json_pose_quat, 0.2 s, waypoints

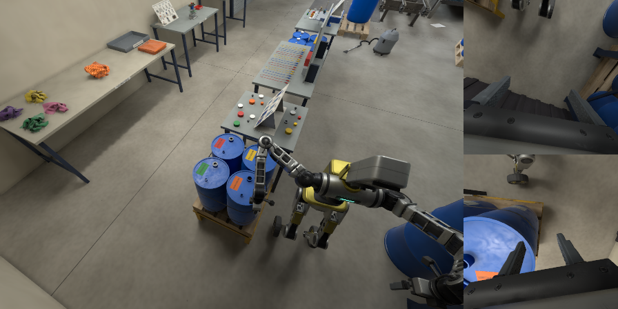R 185 -447 81, 0 0 -100, 99 17 0, 60. L 469 168 386, 0 0 -100, 0 100 0, 110. Base. Camera 673 -469 1257, -58 -16 -80, -28 96 1
{"right": {"position": [0.185, -0.447, 0.081], "rotation": [0.001, -0.645, -0.764, -0.002], "gripper": 0.060}, "left": {"position": [0.469, 0.168, 0.386], "rotation": [0.001, 0.000, 1.000, 0.000], "gripper": 0.110}, "base": [0.000, 0.000, 0.000]}

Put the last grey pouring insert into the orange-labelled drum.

{"base": [-0.005, 0.000, -0.006]}
